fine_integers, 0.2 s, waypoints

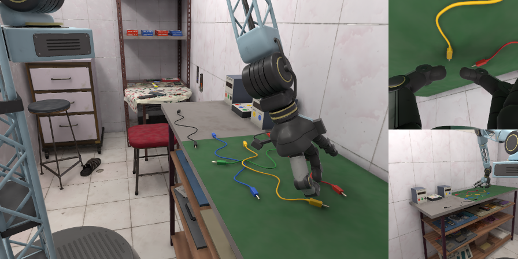R 456 -690 901, 27 -43 -86, 92 38 10, 22, tips 0 -24 158, 30 125 157, 0 21 160, -30 125 157. Camera -100 -922 1242, 58 72 -37, 78 -62 2
45580,-69037,90094,14951,21746,-2824,2236,0,-2424,15760,3034,12477,15675,0,2142,15992,-3034,12481,15672

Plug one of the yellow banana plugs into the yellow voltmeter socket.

45606,-69058,89948,14957,21735,-2827,2216,0,-2472,15722,3034,12478,15725,0,2166,16004,-3034,12480,15723
